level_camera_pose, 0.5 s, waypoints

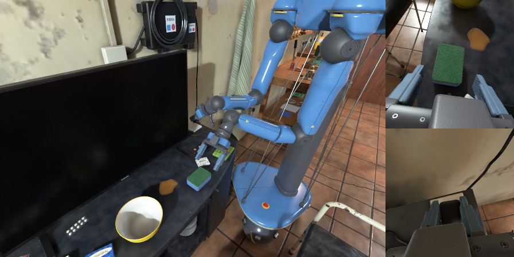R 12 561 964, -51 68 52, 72 0 70, 35. L 62 557 577, -49 67 -56, -75 0 66, 88. Camera 1370, 0 55 83, 100 0 0
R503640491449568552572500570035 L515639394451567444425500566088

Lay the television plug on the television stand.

R511640479449568553572500570025 L510645388
